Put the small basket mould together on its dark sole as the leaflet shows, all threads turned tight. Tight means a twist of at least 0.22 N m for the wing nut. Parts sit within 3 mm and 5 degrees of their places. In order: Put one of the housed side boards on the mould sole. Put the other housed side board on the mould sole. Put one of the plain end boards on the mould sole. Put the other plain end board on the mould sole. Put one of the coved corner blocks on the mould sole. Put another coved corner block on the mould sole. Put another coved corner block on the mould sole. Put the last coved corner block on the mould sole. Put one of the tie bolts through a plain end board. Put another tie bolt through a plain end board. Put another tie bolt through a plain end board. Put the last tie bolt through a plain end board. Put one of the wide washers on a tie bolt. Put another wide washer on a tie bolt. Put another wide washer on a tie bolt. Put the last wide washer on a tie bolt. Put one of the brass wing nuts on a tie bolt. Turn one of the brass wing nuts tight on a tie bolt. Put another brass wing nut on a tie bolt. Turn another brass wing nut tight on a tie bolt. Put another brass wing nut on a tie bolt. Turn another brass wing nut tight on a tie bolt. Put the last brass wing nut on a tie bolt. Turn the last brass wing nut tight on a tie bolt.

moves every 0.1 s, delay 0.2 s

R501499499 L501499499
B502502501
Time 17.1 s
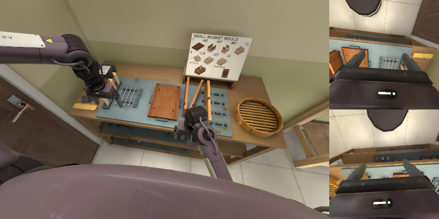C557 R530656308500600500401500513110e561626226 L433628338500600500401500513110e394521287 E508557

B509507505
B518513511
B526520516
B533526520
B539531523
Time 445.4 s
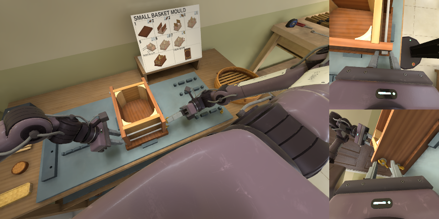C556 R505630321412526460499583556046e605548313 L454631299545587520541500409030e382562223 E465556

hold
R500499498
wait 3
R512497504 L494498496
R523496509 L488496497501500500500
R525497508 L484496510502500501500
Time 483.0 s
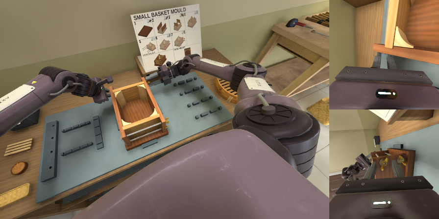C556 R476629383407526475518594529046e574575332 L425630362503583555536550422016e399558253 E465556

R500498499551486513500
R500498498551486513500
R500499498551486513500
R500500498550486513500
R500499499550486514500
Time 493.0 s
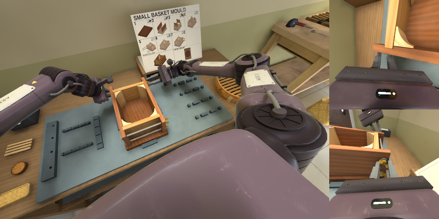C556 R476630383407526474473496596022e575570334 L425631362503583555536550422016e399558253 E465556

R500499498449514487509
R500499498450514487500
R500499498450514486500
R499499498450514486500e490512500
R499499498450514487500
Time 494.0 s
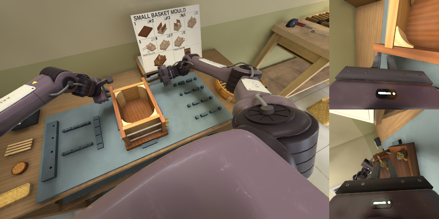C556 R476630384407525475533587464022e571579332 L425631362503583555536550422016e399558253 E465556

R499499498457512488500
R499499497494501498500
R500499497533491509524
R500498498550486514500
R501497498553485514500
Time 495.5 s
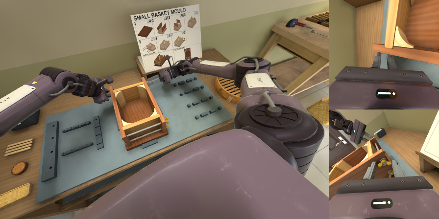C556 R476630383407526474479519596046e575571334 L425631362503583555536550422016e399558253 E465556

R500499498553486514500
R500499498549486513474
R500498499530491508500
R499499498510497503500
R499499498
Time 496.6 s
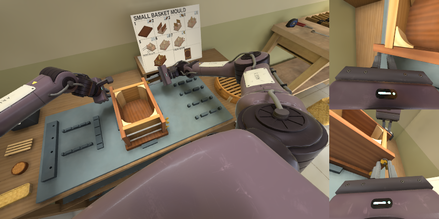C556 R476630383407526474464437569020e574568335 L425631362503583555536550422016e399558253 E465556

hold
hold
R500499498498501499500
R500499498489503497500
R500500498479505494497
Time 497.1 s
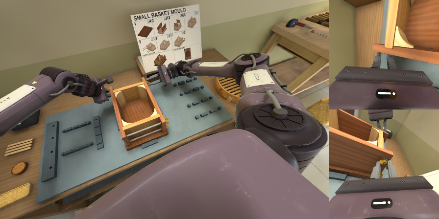C556 R475630383407526474465451580020e574569335 L425631362503583555536550422016e399558253 E465556

R500500498475507493509
R500499498474508493500
R500499498474507493500
R500499499474507493500
R500499499474507493500
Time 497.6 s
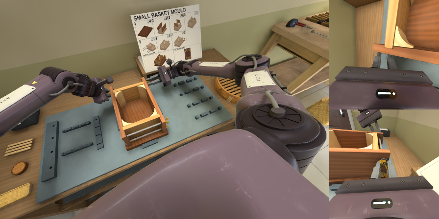C556 R475630383407526475472492596017e574571334 L425631362504583555536550421016e399558253 E465556

R500498498474507493500
R500498498474507493500
R500498498474508493500
R500499498474508493500
R500499498474507493500
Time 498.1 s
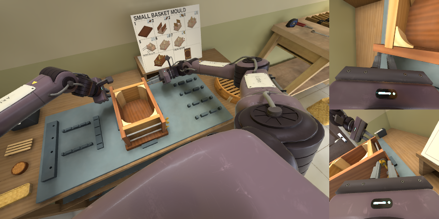C556 R475630383407526474487543590020e575572333 L425631362504583555536550421016e399558253 E465556

R499499498474507493500
R499499498473507493500
R499499498474507493500
R499499498474507493500
R500499498474508493500
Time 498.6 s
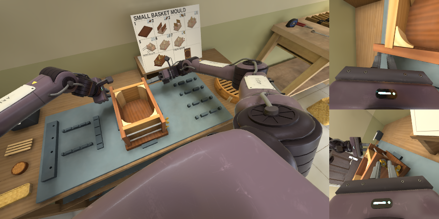C556 R475630383407525474506581558020e574575333 L425631362503583555536550421016e399558253 E465556

R500499498474508493500
R500499499474507493500
R499499499474507493500
R499499499474507493500
R499499498474507493500
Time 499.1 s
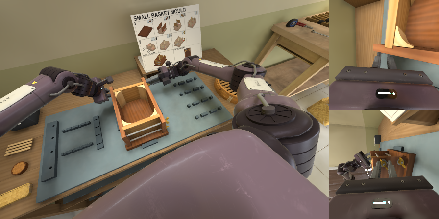C556 R475630383407525474524597510019e573577333 L425631362503583555536550422016e399558253 E465556

R500499498474507492500
R500499498473507493500
R500499498474508493500
R499499498474507493500
R500499498474507493500
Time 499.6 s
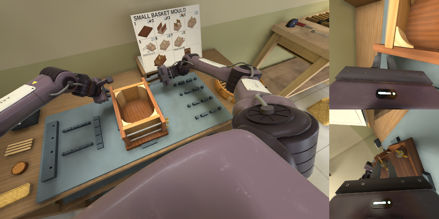C556 R475630383407525474534584458019e571579332 L425631362503583555536550422016e399558253 E465556

R500499498474507493500
R500499498474507493500
R499499497476507493500
R500499497485504496500
R500499497495501499500
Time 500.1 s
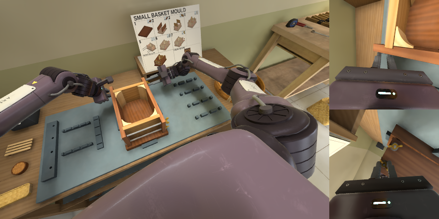C556 R475630384407526474535548420019e568582332 L425631362503583555536550422016e399558253 E465556

hold
hold
R500499498523494505527
R500498498545488511500
R501497498553486514500
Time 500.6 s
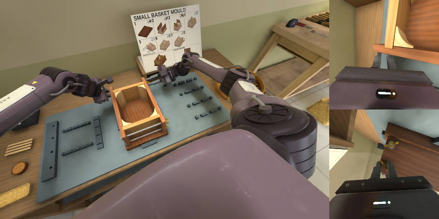C556 R475630383407525474535544417019e568581332 L425631362503583555536550421016e399558253 E465556

R501498497553485514500
R502498498553485514500
R502497499553486514500
R501498498553486514500
R500499498553486514500
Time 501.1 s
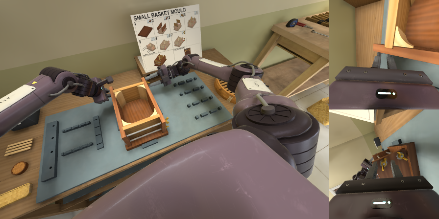C556 R476630383407526474526596504046e573576333 L425631362503583555536550422016e399558253 E465556

R500499498553485514500
R500499498553485514500
R499498498553485515500
R499499498553486514500
R499499498552486514500
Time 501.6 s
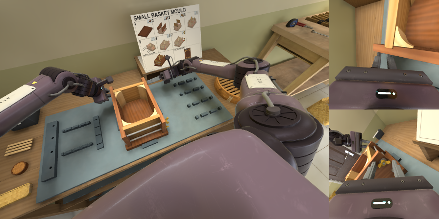C556 R476630383407526474489548587046e575571334 L425631362503583555536550422016e399558253 E465556

R499499498552485514500
R499499498553485514500
R499499498549487513473
R499499498531492508500
R500499498511497503500
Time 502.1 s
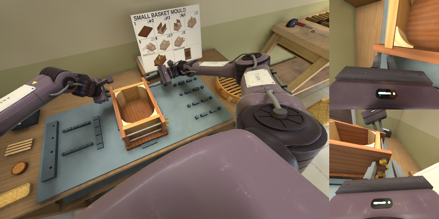C556 R476630383407526474464450579046e574568335 L425631362503583555536550422016e399558253 E465556

R500499498
hold
hold
hold
hold
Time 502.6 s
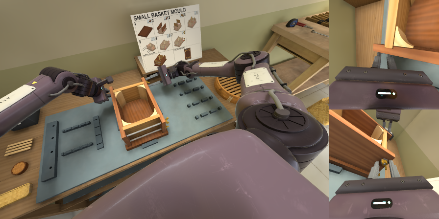C556 R476630383407526474464435566019e574568335 L425631362503583555536550422016e399558253 E465556

R500499499498501499500
R499499499489503497500
R499500498481505495500
R499500498486504496500
hold
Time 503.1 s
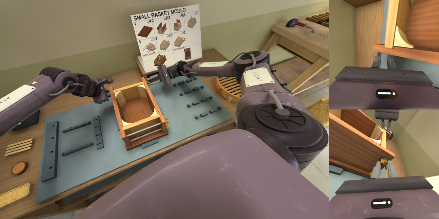C556 R475630383407526474464444574019e574568335 L425631362503583555536550422016e399558253 E465556

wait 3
R500499499
hold
hold
R500499498498500500500
R500499498489503497500
R500499499479506494500
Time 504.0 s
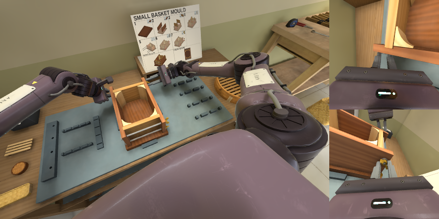C556 R475630383407526474465451580019e573569335 L425631362503583555536550422016e399558253 E465556

R500500498475507493500
R500500498474507493500
R500499498473507493500
R500499498473507493500
R500499498474507493500
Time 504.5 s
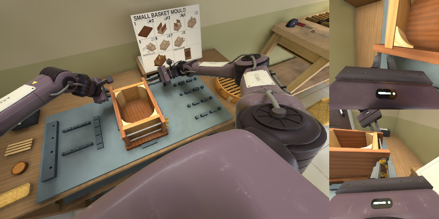C556 R475630383407526474471492595019e574570334 L425631362503583555536550421016e399558253 E465556

R500499498474507493500
R500499498474508492500
R500499498475507493500
R500499498481505495500
R500499498488504497500
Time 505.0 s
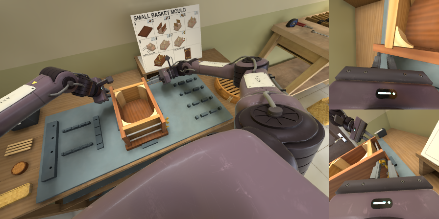C556 R475630383407526474487542590021e574572334 L425631362503583555536550421016e399558253 E465556

R500499498506499502500
R500499498510497503497
hold
hold
hold
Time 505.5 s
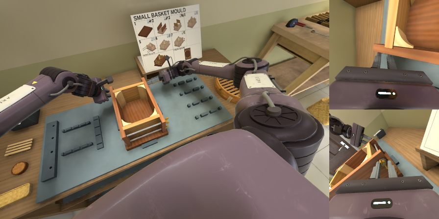C556 R475630383407525474488547587020e574572334 L425631362503583555536550421016e399558253 E465556

R500499499498501499500
R500499499495502497500
R500499499493503497500
R500499498492503497500
R500499498494502498500
hold
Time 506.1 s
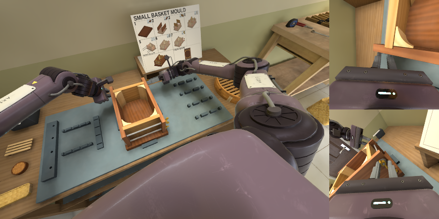C556 R475630383407526475493555583021e574572333 L425631362503583555536550421016e399558253 E465556

hold
hold
R500499498493502498500
R500499498483505496500
R500499498477507494500
R500499498474508493500
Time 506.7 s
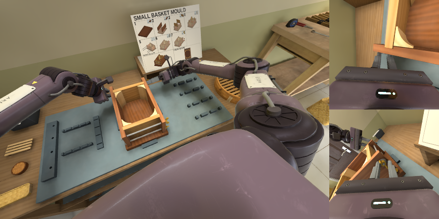C556 R475630383407527475496562578022e574573333 L425631362503583555536550421016e399558253 E465556

R500499498477507494505
R500499498502499501500
hold
hold
R500498498500501499508
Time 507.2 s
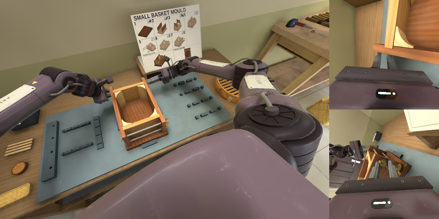C556 R475630383407526474504577564021e574573333 L425631362503583555536550421016e399558253 E465556

hold
hold
R499499498496501499500
R499499498492502498500
R499499498493502499500
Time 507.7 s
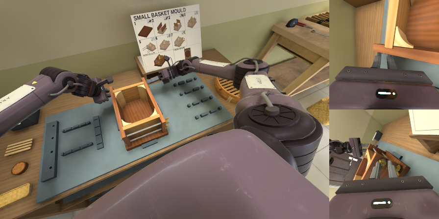C556 R475630383407527475505577564021e575573333 L425631362503583555536550421016e399558253 E465556

R499499498496502499505
hold
hold
hold
hold
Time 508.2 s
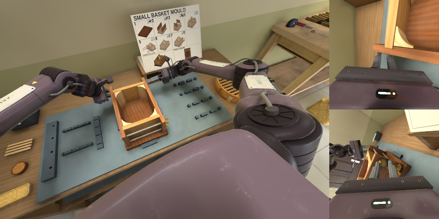C556 R475630383407526475507581559023e574574333 L425631362503583555536550421016e399558253 E465556

hold
hold
R502499499499501500523 L500499498500500500514
R504499500
R505499500
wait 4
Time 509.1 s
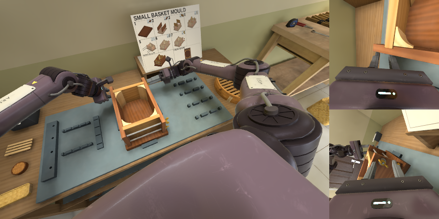C556 R477630384407526476507581558046e575574333 L425631362503583555536550421030e399558253 E465556

hold
hold
R512497502 L494497496
R523494505 L489495493
R521493504 L487494489
R516492499 L486492484
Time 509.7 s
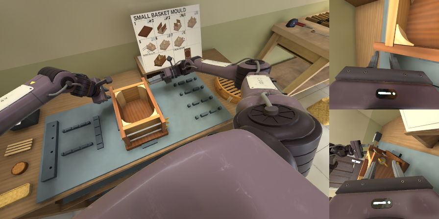C556 R482629385407526476508581558046e577572332 L423630360503584555536550421030e398557251 E465556

R523485492 L476486471
R534476486 L466481458
R539471483 L463478450
R537472482500499500500 L465479451
R529478486 L472484462
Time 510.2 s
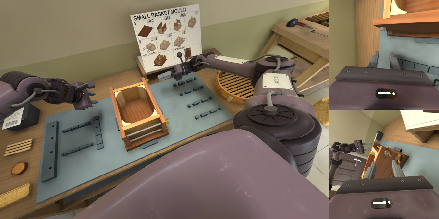C556 R497620382407526476508581558046e591565326 L409622343503583555536550422030e386553233 E465556

R519486491 L480490475
R509493496 L489495488
hold
R500499498
hold
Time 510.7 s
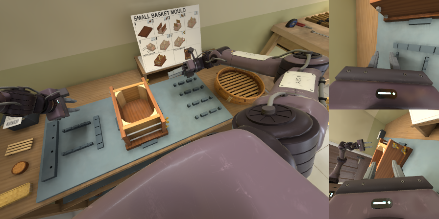C556 R506613379407526475507581558046e597560322 L400617332504583555536550421030e381551221 E465556

hold
hold
L499499498
L499499498
hold
